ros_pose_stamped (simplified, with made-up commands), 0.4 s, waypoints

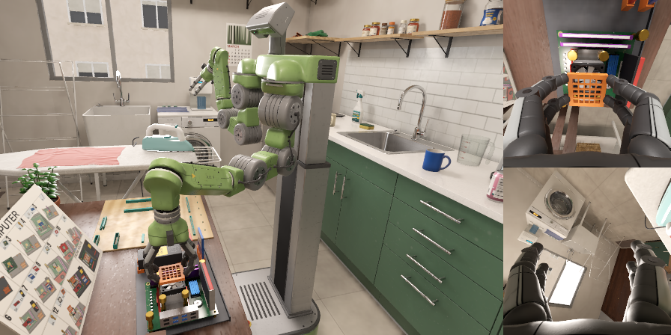R 222 -630 1231, 24 -75 -62, 74 56 -39, 126, tips 18 -74 147, 18 74 147, -18 74 147, -18 -74 147. L 459 462 871, 0 -1 -100, -100 -6 0, 53, tips 18 35 146, 18 -35 146, -18 -35 146, -18 34 146. Base. Camera 464 1116 1381, -28 -90 -34, -96 29 4
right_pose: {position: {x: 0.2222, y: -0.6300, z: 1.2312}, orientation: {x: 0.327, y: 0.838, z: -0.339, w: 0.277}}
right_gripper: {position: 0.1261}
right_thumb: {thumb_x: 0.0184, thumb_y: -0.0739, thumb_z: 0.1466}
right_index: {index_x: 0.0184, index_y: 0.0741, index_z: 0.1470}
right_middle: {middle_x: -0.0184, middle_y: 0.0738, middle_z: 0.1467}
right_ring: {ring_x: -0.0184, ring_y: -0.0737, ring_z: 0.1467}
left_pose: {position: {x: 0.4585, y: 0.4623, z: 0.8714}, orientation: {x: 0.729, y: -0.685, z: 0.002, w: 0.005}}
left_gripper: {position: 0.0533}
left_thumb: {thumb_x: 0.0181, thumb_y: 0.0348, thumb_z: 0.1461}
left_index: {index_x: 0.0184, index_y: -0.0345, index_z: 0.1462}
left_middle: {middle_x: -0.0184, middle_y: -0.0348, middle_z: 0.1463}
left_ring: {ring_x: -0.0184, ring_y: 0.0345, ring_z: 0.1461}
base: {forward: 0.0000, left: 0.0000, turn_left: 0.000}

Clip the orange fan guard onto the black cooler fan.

right_pose: {position: {x: 0.2223, y: -0.6303, z: 1.2311}, orientation: {x: 0.327, y: 0.838, z: -0.338, w: 0.276}}
right_thumb: {thumb_x: 0.0184, thumb_y: -0.0738, thumb_z: 0.1467}
right_middle: {middle_x: -0.0184, middle_y: 0.0736, middle_z: 0.1467}
right_ring: {ring_x: -0.0184, ring_y: -0.0736, ring_z: 0.1467}
left_pose: {position: {x: 0.4591, y: 0.4626, z: 0.8697}, orientation: {x: 0.726, y: -0.688, z: -0.002, w: 0.000}}
left_gripper: {position: 0.0388}
left_thumb: {thumb_x: 0.0181, thumb_y: 0.0071, thumb_z: 0.1374}
left_index: {index_x: 0.0184, index_y: 0.0056, index_z: 0.1313}
left_middle: {middle_x: -0.0184, middle_y: 0.0057, middle_z: 0.1314}
left_ring: {ring_x: -0.0184, ring_y: -0.0063, ring_z: 0.1303}
base: {forward: -0.0002, left: 0.0003, turn_left: 0.000}
